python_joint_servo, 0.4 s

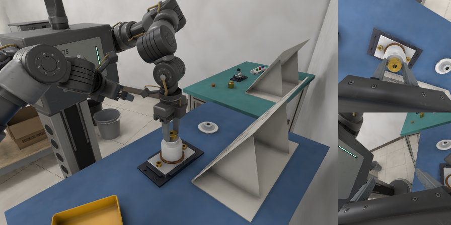R joints 76 37 -50 130 -65 28 -78, 352 -53 237, -31 77 -56, 95 20 -26, 110. L joints 110 -8 -111 72 -74 26 166, 552 -24 120, 0 0 -100, 6 100 0, 40. Torso joints 690. Base. Camera 842 -474 510, -48 72 -50, 84 54 -3
right.servo_j([1.329, 0.654, -0.866, 2.267, -1.138, 0.490, -1.364])
right.gripper.move(0.110)
left.servo_j([1.922, -0.139, -1.935, 1.248, -1.288, 0.458, 2.903])
left.gripper.move(0.040)
torso.move(0.690)
base.move(0.000, 0.000, 0.000)

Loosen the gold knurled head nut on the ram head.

left.servo_j([1.938, -0.144, -1.964, 1.257, -1.256, 0.480, 2.718])
left.gripper.move(0.046)
